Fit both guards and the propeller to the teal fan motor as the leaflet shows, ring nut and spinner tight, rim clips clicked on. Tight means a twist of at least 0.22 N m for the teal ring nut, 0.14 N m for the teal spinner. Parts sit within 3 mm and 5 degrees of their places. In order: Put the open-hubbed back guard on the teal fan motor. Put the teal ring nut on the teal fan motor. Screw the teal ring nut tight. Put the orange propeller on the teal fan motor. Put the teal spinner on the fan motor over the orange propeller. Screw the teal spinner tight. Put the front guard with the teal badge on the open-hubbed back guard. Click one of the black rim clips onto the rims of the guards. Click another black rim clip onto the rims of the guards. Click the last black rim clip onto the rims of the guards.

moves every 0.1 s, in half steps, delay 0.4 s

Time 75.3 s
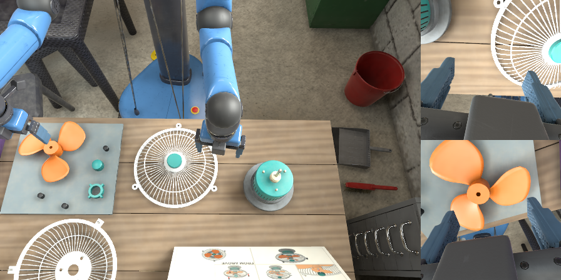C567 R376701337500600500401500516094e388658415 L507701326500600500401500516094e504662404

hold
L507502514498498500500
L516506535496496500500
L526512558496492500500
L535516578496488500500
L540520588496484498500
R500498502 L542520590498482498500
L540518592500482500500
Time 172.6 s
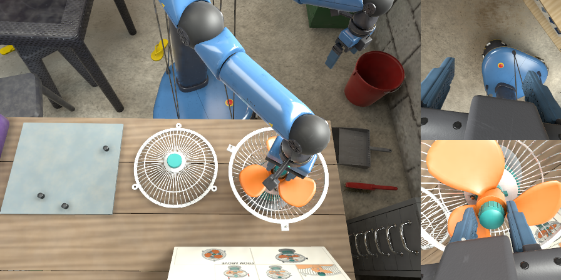C567 R545690308499600501589501455041e496630370 L609708409500600500417500444094e555674463

R498500500500508500500
R498500500500548500500
R498500500498590500500
R498500500500606500500
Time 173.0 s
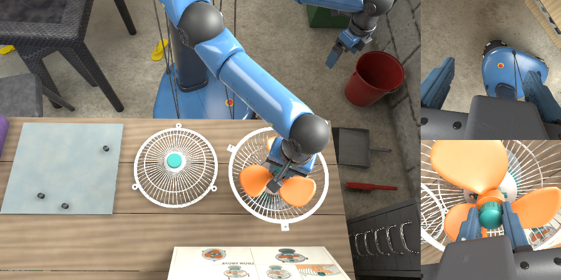C567 R545689308500600500591500458030e495630371 L609708409500600500417500444094e555674463

R498500500500610500500
R498500500500612500500
R498500500500612500500
R498500500500610500500
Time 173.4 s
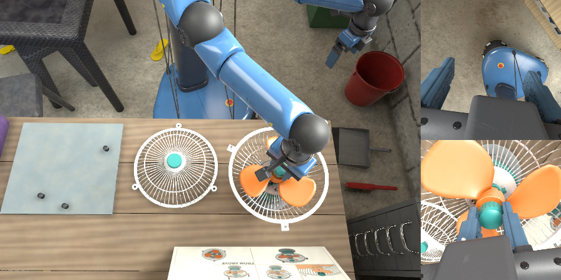C567 R545689308500600500563500422030e495630371 L609708409500600500417500444094e555674463

R498500500500610500500
R498500500500612500500
R498500500500612500500
R498500500500610500500
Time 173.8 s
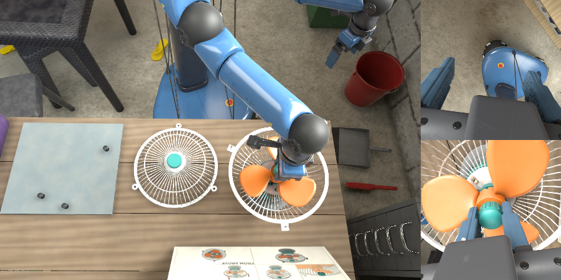C567 R545690308500600500482500402030e495630371 L609708409500600500417500444094e555674463

R498500500500610500500
R498500500500610500500
R498500500500610500500
R498500500500612500500
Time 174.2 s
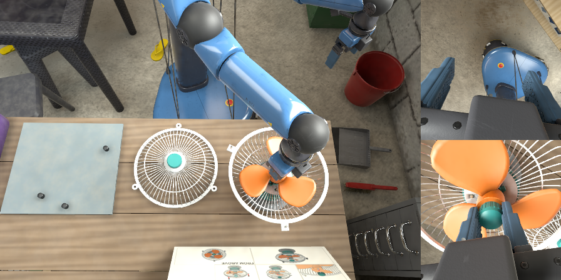C567 R545690308500600500409500458030e495631371 L609708409500600500417500444094e555674463

R498500500500612500500
R498500500500610500500
R498500500500610500500
R498500500500612500500
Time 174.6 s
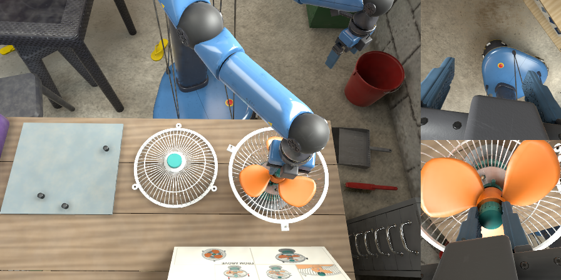C567 R545690308500600500405500531030e495631371 L609708409500600500417500444094e555674463

R498500500500604500500
R498500500500564500500
hold
hold
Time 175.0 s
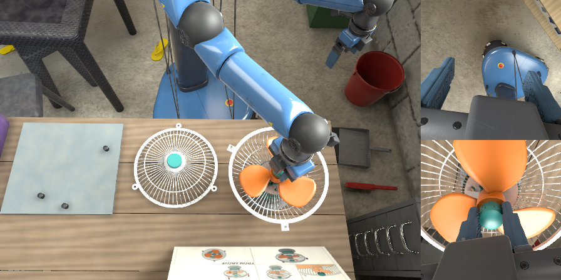C567 R545690308500600500461500592030e495631371 L609708409500600500417500444094e555674463

hold
R498500500500516500500
R498500500500530500500
R498500500500536500500
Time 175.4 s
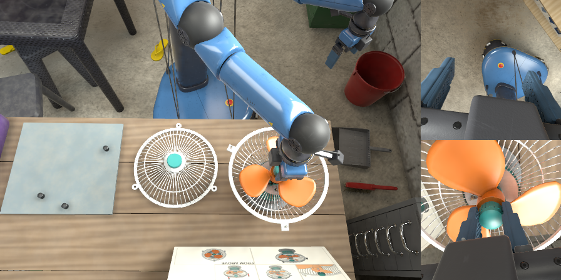C567 R545690308500600500499500600030e495631371 L609708409500600500417500444094e555674463

R498500500500536500500
R498500500500536500500
R498500500500534500500
R498500500500520500500
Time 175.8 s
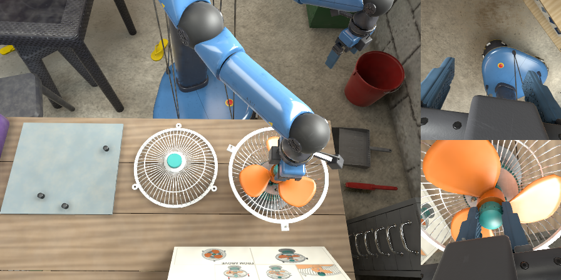C567 R545690308500600500513500599030e495631371 L609708409500600500417500444094e555674463

R498500500500508500500
hold
hold
R500500500500502500518
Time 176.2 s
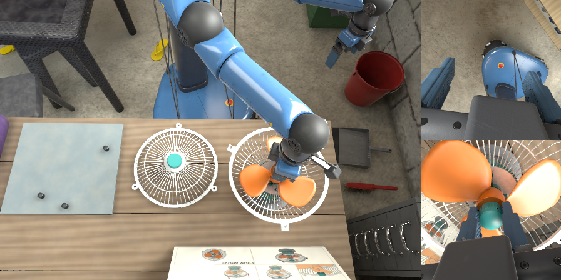C567 R545690308500600500536500593030e495631371 L609708409500600500417500444094e555674463

hold
hold
hold
hold
hold
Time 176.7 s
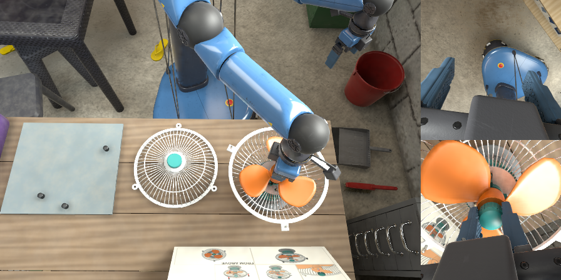C567 R545690308500600500538500593030e495630371 L609708409500600500417500444094e555674463

R500486502
R500462502500496500500
R486454499500488500500
R460460495500480500500
R431478490500466500512
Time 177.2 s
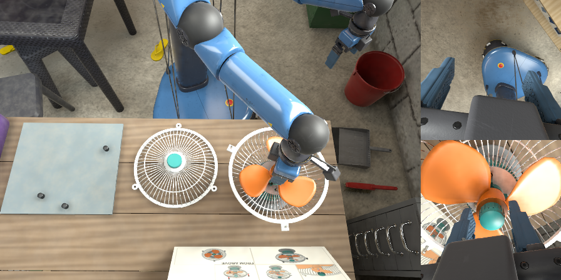C567 R545690308500600500538500592048e495631371 L609708409500600500417500444094e555674463

R407496486500448500500
R395512487502432500500
R393520489502422502500
R395528493500414502500
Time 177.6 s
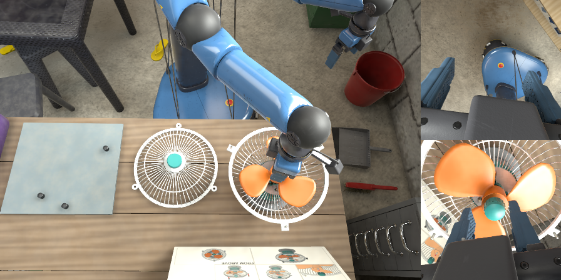C567 R539681307500600500527500596048e490635371 L609708409500600500417500444094e555674463

R398534500500408500500
R405540512500406500500
R411550524500406500500
R418556539500408502500
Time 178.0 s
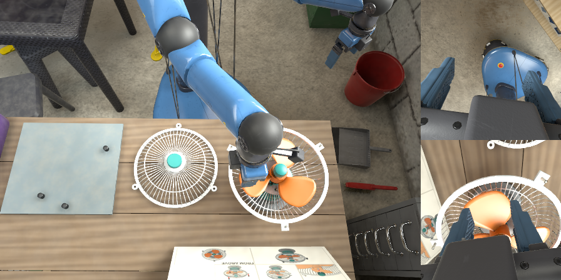C567 R516684304500600500473500596060e477646373 L609708409500600500417500444094e555674463

R427560551500412502500
R433560556500420500500
R434558558500428500500
R439548552500444502500
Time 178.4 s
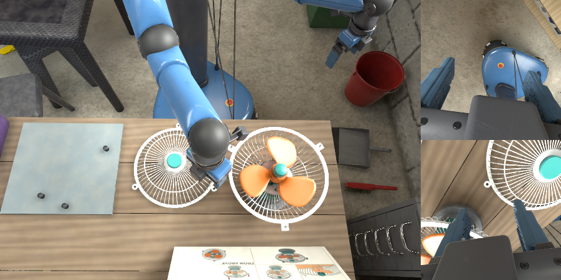C567 R497692307501600500421501562060e468654379 L609708409500600500417500444094e555674463

R454536539500464502500
R471524524500480500500
R489510509500492500500
hold
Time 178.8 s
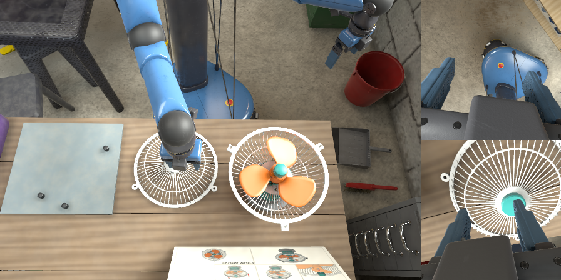C567 R482705319501600500400501504060e459665394 L609708409500600500417500444094e555674463

hold
hold
R502516500
R502530500
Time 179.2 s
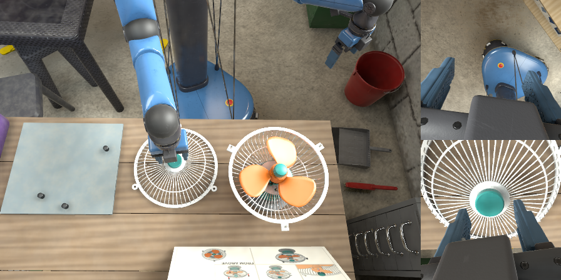C567 R475711325501600500401501485060e455668401 L609708409500600500417500444094e555674463

R500532500
R500528500
R500516500
hold
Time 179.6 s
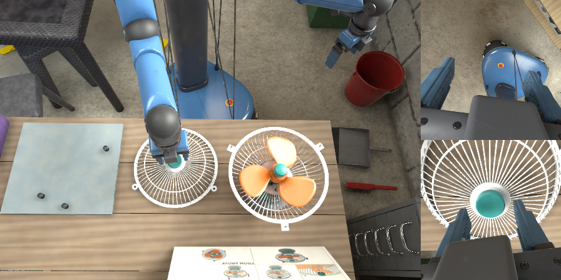C567 R475714325500600500401500486060e455668401 L609708409500600500417500444094e555674463

hold
R500500500500500500460
R500500500500500500460
R500498500500500500460
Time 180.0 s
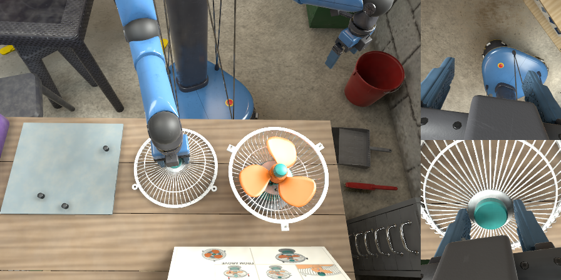C567 R475718325500600500401500486060e455668402 L609708409500600500417500444094e555674463

hold
hold
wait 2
R500500500500500500460
R500498500500500500490
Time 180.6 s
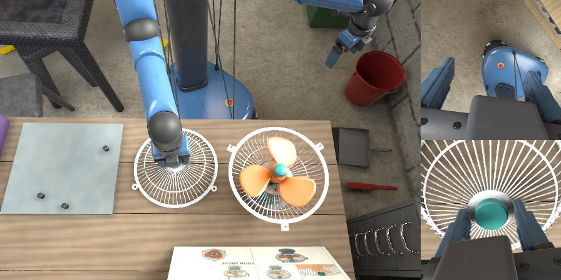C567 R475718325500600500401500486060e455668402 L609708409500600500417500444094e555674463

R500484502500500500490
R500470502500500500490
R500466500
R500468500
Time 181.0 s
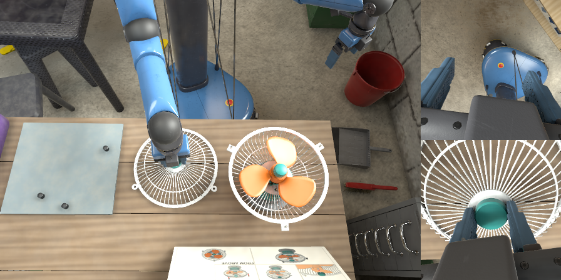C567 R475718325500600500401500486042e455668402 L609708409500600500417500444094e555674463

R500480500
R500492500
hold
hold
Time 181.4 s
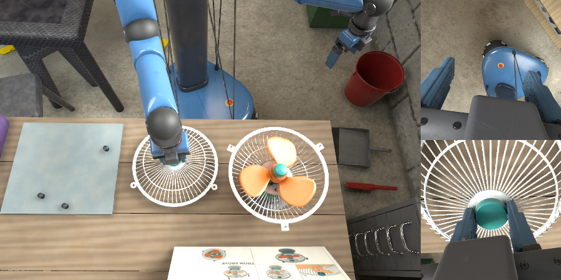C567 R475712325500600500401500486042e455668401 L609708409500600500417500444094e555674463

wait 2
R493476490
R488450477498500500500
R485430457490492499500
R484420443480482497500
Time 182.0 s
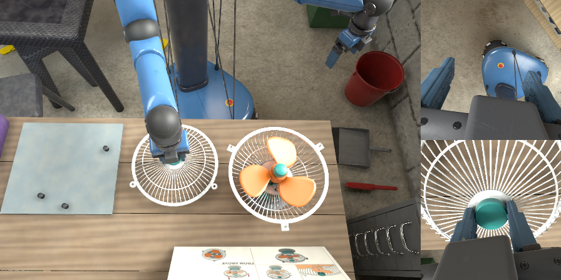C567 R475711325500600500401500486042e455668400 L609708409500600500417500444094e555674463

R492414436476476498500
R506412435476472500500
R526414440480468501500
R547418449482466501500
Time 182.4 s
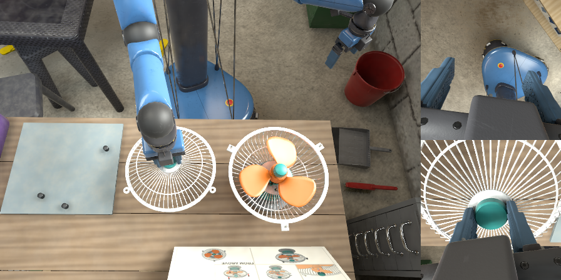C567 R472699317501600494402500481042e456666396 L609708409500600500417500444094e555674463

R566426460484464503500
R582436471486460503500
R591446482490460505500
R598454490494460504500
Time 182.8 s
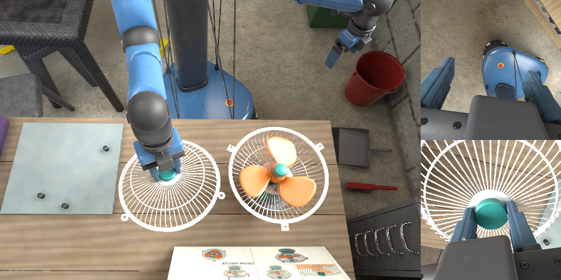C567 R476680304505598479409495459042e457661386 L609708409500600500417500444094e555674463

R602462498498462506500
R602470504502462506500
R603482509506464508500
R603492513513466509500
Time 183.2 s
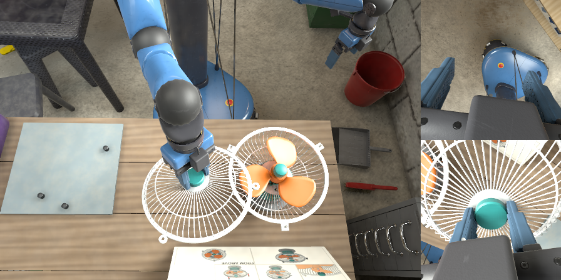C567 R494667298509596472425488434042e465654378 L609708409500600500417500444094e555674463

R602506522519468513500
R596518528523472515500
R586532535521480515500
R574542535519488513500
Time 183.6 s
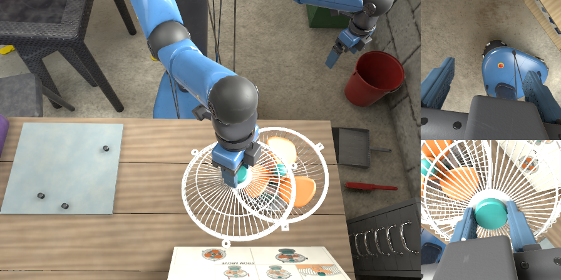C567 R518662298510597479448487415042e477645373 L609708409500600500417500444094e555674463

R552542529510494507500
R533534520
R515520511
hold
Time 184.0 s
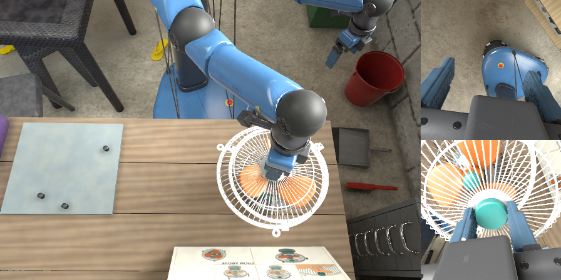C567 R538668305501600497466498406042e491632369 L609708409500600500417500444094e555674463

hold
hold
R500510500
R500518500
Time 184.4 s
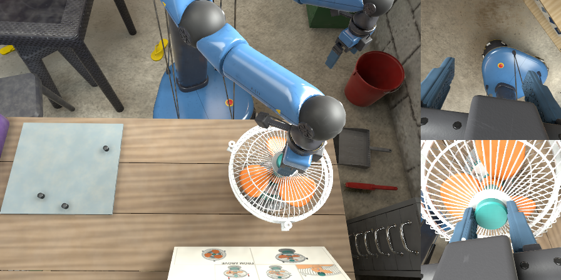C567 R545674308499600500468500405042e496629370 L609708409500600500417500444094e555674463

R498518500
R498516500
R500516500
R500516500
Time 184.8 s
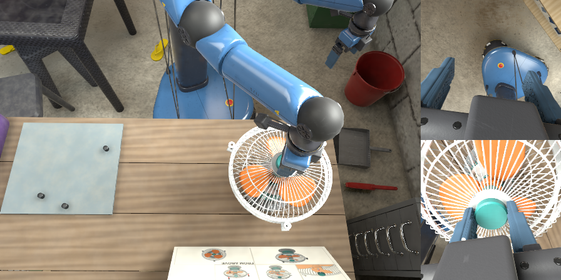C567 R545676308500600500467500405042e496629370 L609708409500600500417500444094e555674463

hold
hold
hold
R500502500500500500514
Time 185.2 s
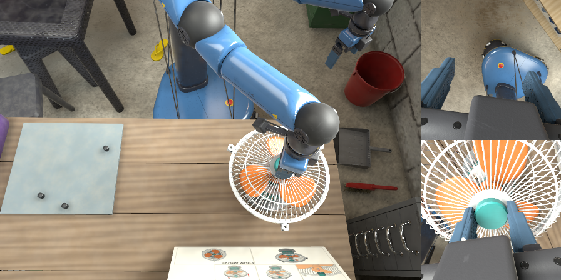C567 R545680308500600500467500405042e496629370 L609708409500600500417500444094e555674463

hold
hold
hold
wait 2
R498484502
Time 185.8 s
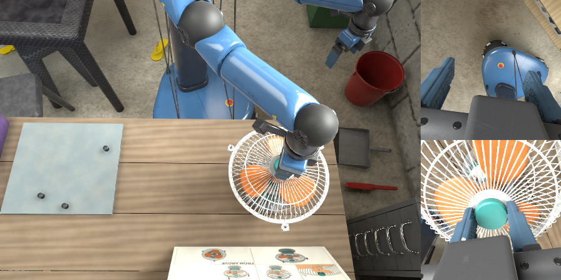C567 R545680308500600500467500405043e496629370 L609708409500600500417500444094e555674463

R498462502
R480460495500504498500
R445478487500510498500
R417498481500516498475
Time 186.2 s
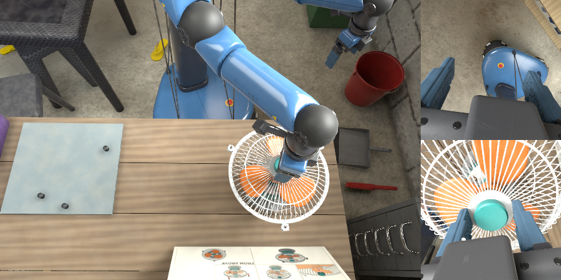C567 R545681308500600500467500405056e496629370 L609708409500600500417500444094e555674463

R402512478498524496500
R396520479498530494500
R396522479498534494500
R396524479496538494500
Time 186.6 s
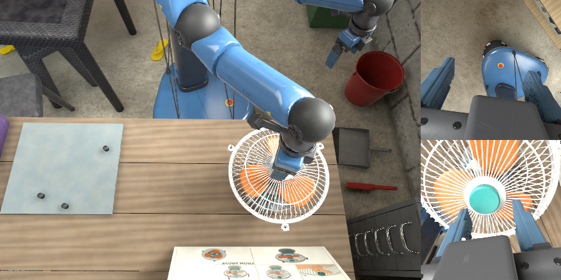C567 R539674307501600500464500407056e492632370 L609708409500600500417500444094e555674463

R399526480496542494500
R399526480494544494500
R397528481494544496500
R397528481492546497500
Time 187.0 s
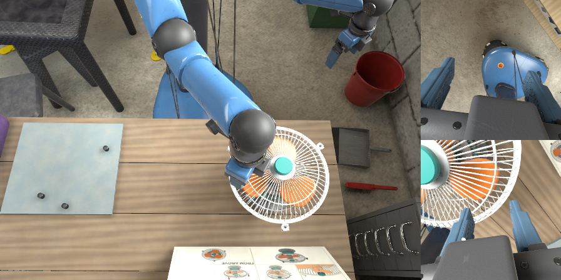C567 R517678302505600497444500417043e479643371 L609708409500600500417500444094e555674463

R397528483492548495500
R395530487492550497500
R395530491490550499500
R396530497490548499500
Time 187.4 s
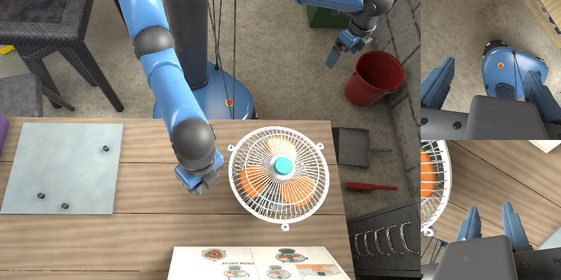C567 R491685297507599490418500443031e463653376 L609708409500600500417500444094e555674463

R394530503490548499500
R394530509490546501500
R395532515490544501500
R395532519490544501500
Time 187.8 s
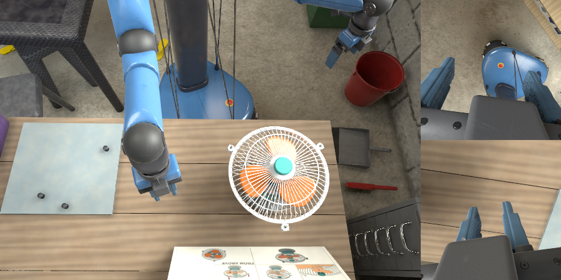C567 R467691294504598480402500479031e453659382 L609708409500600500417500444094e555674463

R397532523492542503500
R397532521494536502500
R395532515494532504500
R394532511494528504500
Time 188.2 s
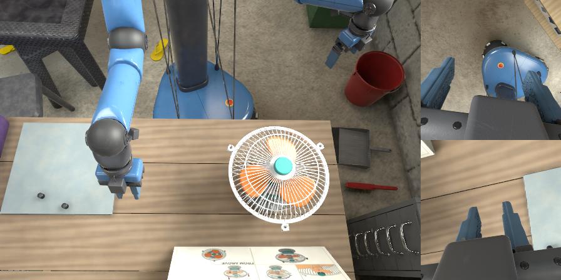C567 R446698296498596474400500510031e447663388 L609708409500600500417500444094e555674463

R394532509496524502500
R396532507498516502500
R396530503498506502500
R398530500
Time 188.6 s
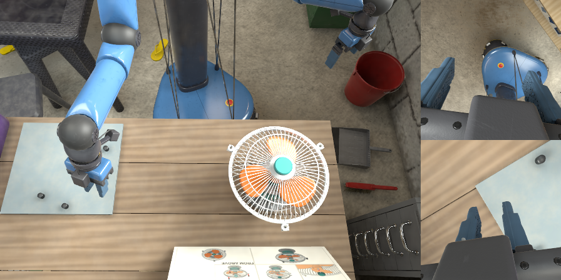C567 R423705300488595471408500538031e442666395 L609708409500600500417500444094e555674463

R398530500
R412526500
R434520500
R460512499
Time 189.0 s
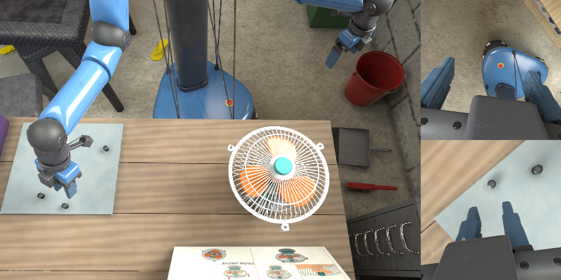C567 R396713302483594470413500549031e432664394 L609708409500600500417500444094e555674463

R484502499
hold
hold
hold
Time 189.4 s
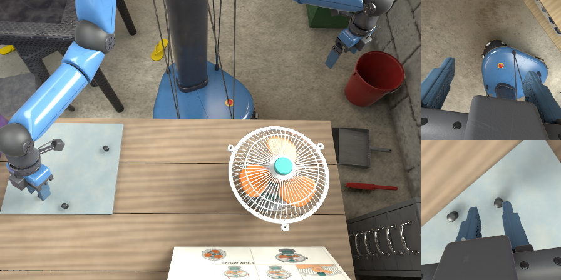C567 R380719302483594470413500549031e426661391 L609708409500600500417500444094e555674463

R500518500
R500534500
R500534500
R500526500
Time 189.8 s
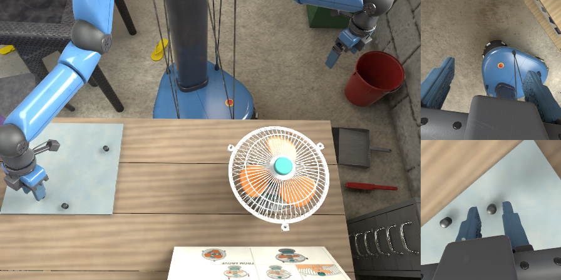C567 R378719302483594470413500549031e425661390 L609708409500600500417500444094e555674463

R500514500
hold
hold
R500498502500500500468
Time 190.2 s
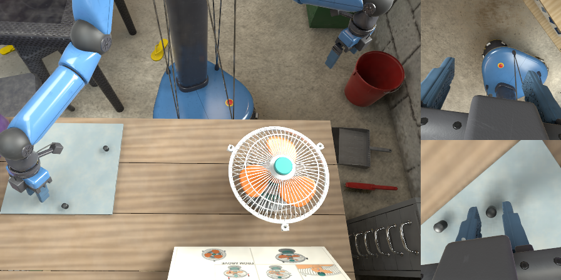C567 R378725302483594470413500549031e425660390 L609708409500600500417500444094e555674463

hold
R500500500
hold
hold
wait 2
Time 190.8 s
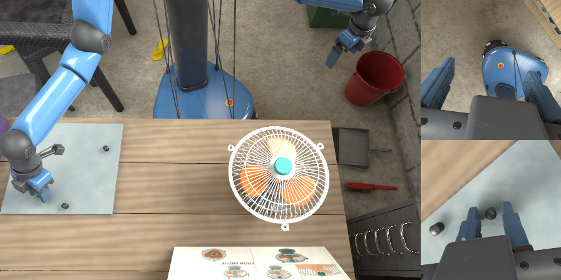C567 R378726302483594470413500549031e425660389 L609708409500600500417500444094e555674463

hold
R500496500
R500484500
R500470502
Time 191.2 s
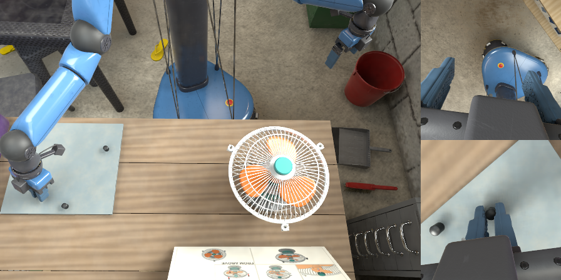C567 R378727302483594470413500549014e425660389 L609708409500600500417500444094e555674463

R500466502
R500470500
R500482500
hold
hold
